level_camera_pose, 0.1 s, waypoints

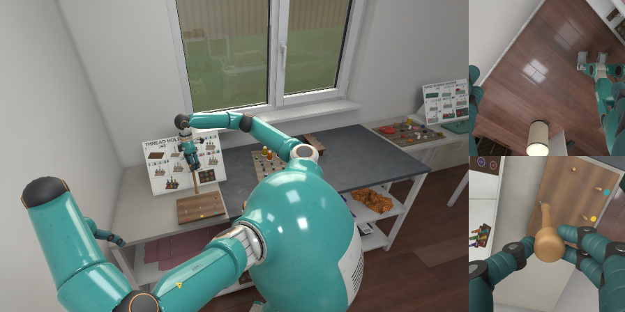R -242 663 917, 1 100 -2, 58 -3 -81, 19, tips 0 -18 144, 12 18 146, -12 18 146. L -383 532 340, 0 100 0, 60 0 80, 126, tips 0 75 145, 12 -74 147, -12 -74 147. Base. Camera 892, -3 56 83, 100 6 0
R440666479501600498558497419019t500500500i500500500m500500500 L404633335500600500560500580126t500500500i500500500m500500500 B500500500

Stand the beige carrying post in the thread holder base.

R439668481501600498558497419004t500534480i500473487m500473487
